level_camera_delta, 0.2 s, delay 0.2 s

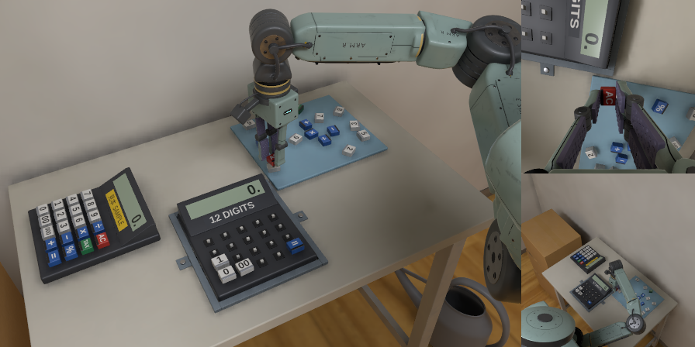R 0 614 741, 0 100 1, -60 -1 80, 20. Base. Camera 1510, -3 67 74, 100 4 0

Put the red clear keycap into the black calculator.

R495507398499519500494 B500500500
